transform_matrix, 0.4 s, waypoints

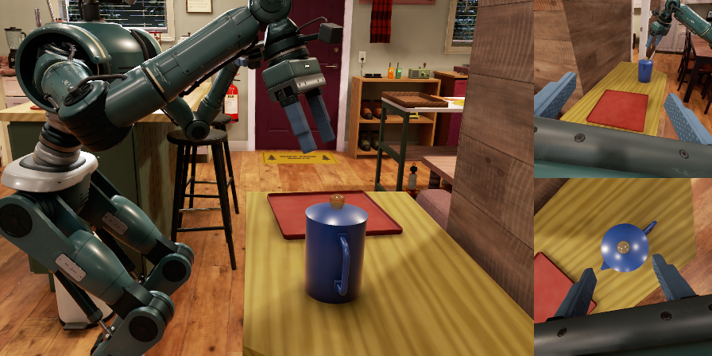R 551 -459 249, 38 -17 -91, -42 -91 0, 70. L 435 184 340, 42 -90 -7, -89 -40 -24, 110. Base. Camera 502 -1143 399, -4 95 -30, 100 4 1
right matrix: 0.827 -0.416 0.377 0.551 -0.379 -0.909 -0.172 -0.459 0.414 -0.001 -0.910 0.249; gripper: 0.070
left matrix: -0.191 -0.885 0.424 0.435 -0.164 -0.397 -0.903 0.184 0.968 -0.242 -0.069 0.340; gripper: 0.110
base: 0.000 0.000 0.000

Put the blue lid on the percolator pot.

right matrix: 0.829 -0.417 0.372 0.539 -0.377 -0.909 -0.178 -0.453 0.413 0.007 -0.911 0.261; gripper: 0.110
left matrix: -0.190 -0.885 0.424 0.435 -0.164 -0.397 -0.903 0.184 0.968 -0.241 -0.070 0.340
